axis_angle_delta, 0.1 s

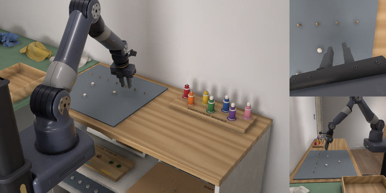R 605 113 74, 24 5 -97, 23 -97 0, 26. Base. Camera -700 -991 1009, 69 52 -51, 59 -80 -3

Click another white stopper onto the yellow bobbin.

position: -1.0 4.4 -1.4; rotation: -0.01 0.01 1.00 4.2
base: 0.0 0.0 0.0
